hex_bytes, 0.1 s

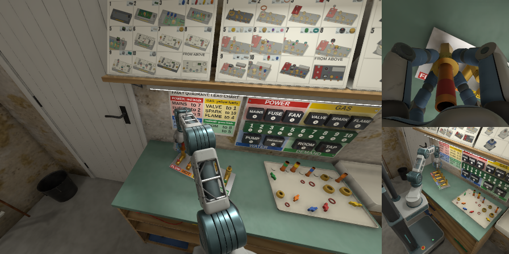R -49 647 608, 0 100 0, 67 0 -75, 36, tips 0 -27 157, 28 0 157, 0 28 156, -27 0 157. Base. Camera 736, 0 61 79, 100 0 0

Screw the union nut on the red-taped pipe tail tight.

800800800800800839C828007C581485480681A80084E81A7AC80681A800800800
